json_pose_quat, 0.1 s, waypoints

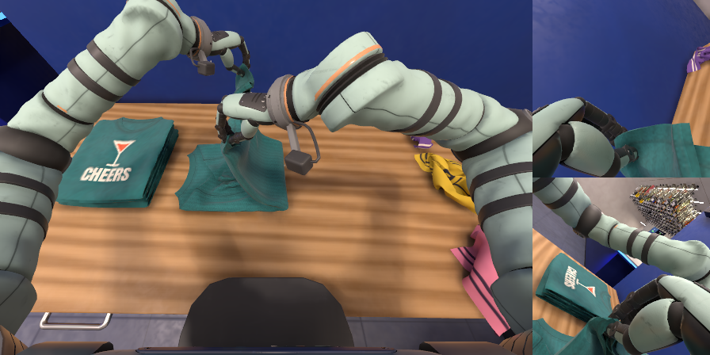R 386 62 1097, 16 34 -93, 39 84 37, 0, tips 15 39 102, 19 48 106, 4 43 103. L 613 61 1097, 29 -24 -93, -71 60 -38, 0, tips 16 -37 102, 18 -49 106, 8 -48 105. Base. Head 0 48. Camera 148 2 1335, 55 0 -83, 0 -100 0
{"right": {"position": [0.386, 0.062, 1.097], "rotation": [0.042, 0.214, 0.958, 0.185], "gripper": 0.000, "thumb": [0.015, 0.039, 0.102], "index": [0.019, 0.048, 0.106], "middle": [0.004, 0.043, 0.103]}, "left": {"position": [0.613, 0.061, 1.097], "rotation": [0.081, -0.412, 0.891, -0.174], "gripper": 0.000, "thumb": [0.016, -0.037, 0.102], "index": [0.018, -0.049, 0.106], "middle": [0.008, -0.048, 0.105]}, "base": [0.000, 0.000, 0.000], "head": [0.000, 0.837]}

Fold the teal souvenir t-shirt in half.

{"right": {"position": [0.386, 0.062, 1.098], "thumb": [0.019, 0.069, 0.081], "index": [0.015, 0.020, 0.090], "middle": [0.004, 0.033, 0.098]}, "left": {"position": [0.613, 0.060, 1.097], "rotation": [0.078, -0.413, 0.891, -0.172], "thumb": [0.019, -0.070, 0.080], "index": [0.016, -0.021, 0.091], "middle": [0.004, -0.035, 0.098]}, "base": [0.000, 0.001, 0.000], "head": [0.000, 0.831]}
